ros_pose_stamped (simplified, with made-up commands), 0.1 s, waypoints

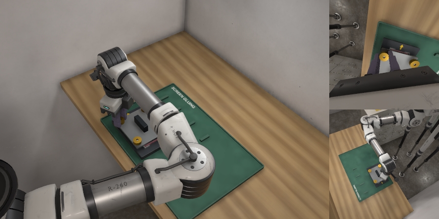R 559 324 52, 0 -1 -100, 76 65 -1, 24. Base. Camera 399 -345 819, 29 62 -73, 91 -41 1
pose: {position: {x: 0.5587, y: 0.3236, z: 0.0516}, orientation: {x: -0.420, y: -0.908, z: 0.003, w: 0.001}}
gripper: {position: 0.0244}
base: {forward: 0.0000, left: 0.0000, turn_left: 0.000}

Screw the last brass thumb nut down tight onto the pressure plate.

pose: {position: {x: 0.5583, y: 0.3237, z: 0.0522}, orientation: {x: -0.627, y: -0.779, z: 0.003, w: 0.001}}
gripper: {position: 0.0116}
base: {forward: -0.0004, left: -0.0003, turn_left: 0.000}
